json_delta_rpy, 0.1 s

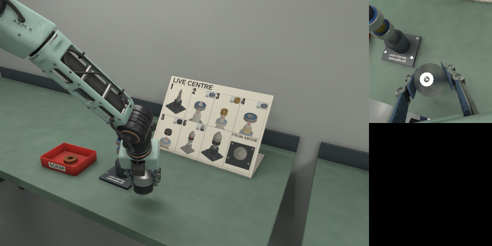R 539 49 73, 45 23 -86, 46 -89 1, 56. Base. Camera -59 -362 582, 82 40 -41, 46 -89 5

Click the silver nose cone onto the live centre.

{"arm": {"position": {"x": 4.8, "y": 8.7, "z": 19.3}, "rotation": {"roll": 0.0, "pitch": 0.1, "yaw": 0.7}, "grip": 0.30}}
